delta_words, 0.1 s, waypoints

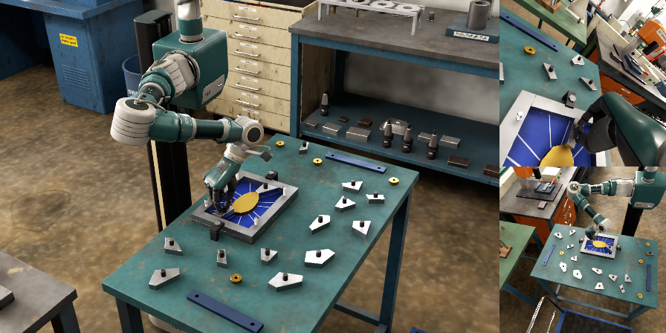R -98 942 1284, -1 100 -2, -76 -2 -65, 2, tips 15 35 124, 16 58 126, 7 45 63, -10 43 56, -22 42 51. Base. Camera 993, -1 53 85, 100 3 0

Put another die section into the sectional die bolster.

R down 6 cw 1 close 2t502511497i502490497m500499500r501499500l501500501 B500500500
